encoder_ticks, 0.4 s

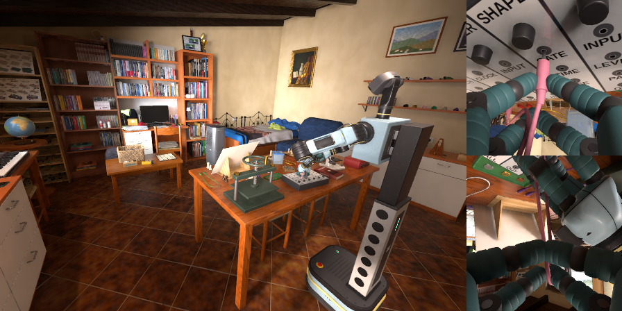R joints 62 35 -101 130 -1 -56 -16, 397 63 990, 61 61 -51, -70 71 0, 0, tips 19 -4 109, 19 5 109, -19 9 131, -19 -5 129. L joints 56 55 -99 116 -156 33 140, 439 89 860, 46 -47 -75, 66 75 -6, 4, tips 18 8 130, 19 -12 131, -19 -9 134, -19 -2 128. Torso joints 773. Base. Camera -393 1306 1457, 78 -54 -33, -55 -83 4
2754,2452,903,3526,2033,1407,1868,0,19,-4,109,19,5,109,-19,9,131,-19,-5,129,2688,2669,926,3366,275,2426,3646,4,18,8,130,19,-12,131,-19,-9,134,-19,-2,128,773,0,0,2048

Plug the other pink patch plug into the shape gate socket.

2738,2454,898,3515,2006,1420,1875,0,19,10,97,19,-15,88,-19,3,128,-19,-3,128,2631,2651,960,3323,259,2411,3625,0,18,-18,114,19,27,102,-19,36,97,-19,-33,101,772,0,0,2048
